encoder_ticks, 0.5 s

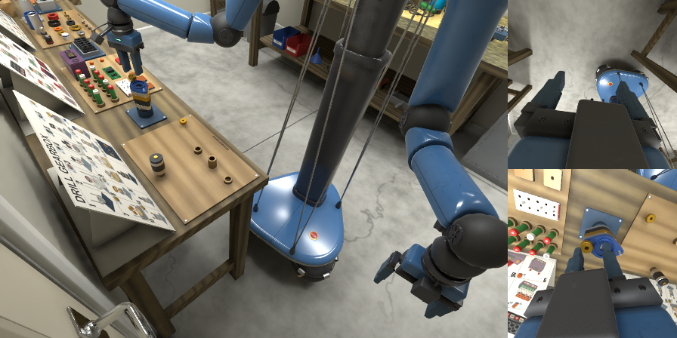R joints 51 19 91 0 -111 112, 373 -577 975, 0 0 -100, -29 96 0, 36. L joints 25 14 90 0 -104 -25, 477 403 924, 0 0 -100, 0 -100 0, 94. Torso joints 788. Base. Camera 832 242 1484, -56 -36 -75, -61 79 7
2628,2266,3088,2048,791,3327,36,2337,2203,3072,2048,869,1759,94,788,0,0,2048

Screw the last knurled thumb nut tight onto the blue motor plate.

2559,2108,3256,2048,783,2810,36,2336,2203,3072,2048,869,1760,94,788,0,0,2048
